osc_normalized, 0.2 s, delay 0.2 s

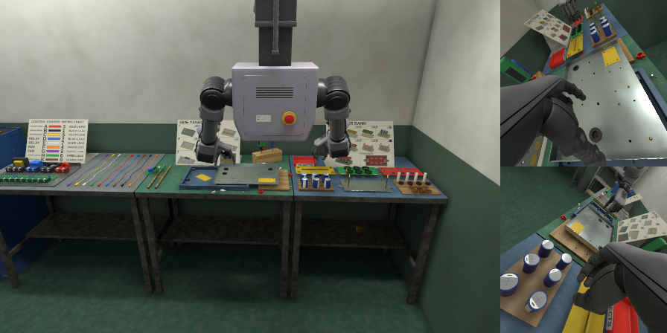R 525 -275 921, 0 -4 -100, 0 100 -4, 18, tips 15 30 124, 22 63 125, 5 63 125, -12 64 121, -32 64 109. L 517 270 888, -6 1 -100, -34 94 3, 64, tips 15 7 124, 25 -100 125, 5 -44 74, -11 -40 66, -27 -37 59. Base. Camera -1154 14 1599, 91 6 -40, 6 -100 -1

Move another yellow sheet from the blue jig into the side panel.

[0.000, 0.000, 0.000, 0.000, 0.000, 0.000, 0.62, 0.000, 0.000, 0.000, 0.000, 0.000, 0.000, 0.000, 0.000, 0.000, 0.000, 0.000, 0.000, 0.000, 0.000, 0.000, 0.033, 0.196, -0.034, 0.004, -0.014, 0.231, -0.09, 0.000, -0.041, 0.000, -0.007, 0.048, 0.000, 0.000, 0.000, 0.000, 0.000, 0.000, 0.000, 0.000, 0.000, 0.000, 0.000, -0.002, 0.000]
